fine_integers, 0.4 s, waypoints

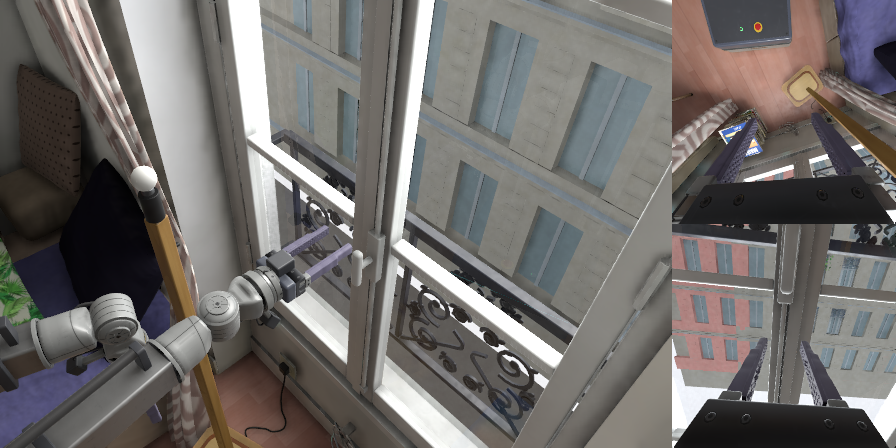R 883 175 1128, 96 29 -2, -29 96 0, 48. L 511 170 894, 0 0 -100, 0 100 0, 80. Camera 592 -418 1832, 32 63 -71, 90 -44 1
88314,17518,112817,-2355,15736,2299,4800,51069,16991,89393,4,-31412,7,8000

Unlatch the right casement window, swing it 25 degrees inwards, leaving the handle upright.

88362,17499,106495,-2340,15598,2315,4800,51000,17003,82700,3,-31416,-2,8000
